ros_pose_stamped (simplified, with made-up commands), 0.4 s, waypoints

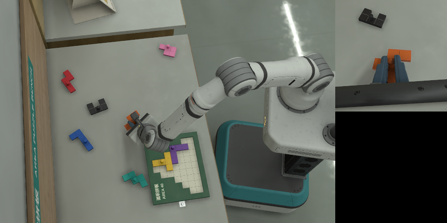R 670 178 82, 47 -55 -69, -59 -78 21, 11. Base. Camera 540 852 1676, 0 -42 -91, -99 -13 6
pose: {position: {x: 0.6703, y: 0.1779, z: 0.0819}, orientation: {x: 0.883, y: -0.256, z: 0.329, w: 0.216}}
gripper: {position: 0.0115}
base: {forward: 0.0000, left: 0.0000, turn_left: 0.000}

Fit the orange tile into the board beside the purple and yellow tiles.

pose: {position: {x: 0.6380, y: 0.1929, z: 0.0835}, orientation: {x: 0.947, y: -0.048, z: 0.278, w: 0.152}}
gripper: {position: 0.0080}
base: {forward: 0.0001, left: 0.0000, turn_left: 0.000}
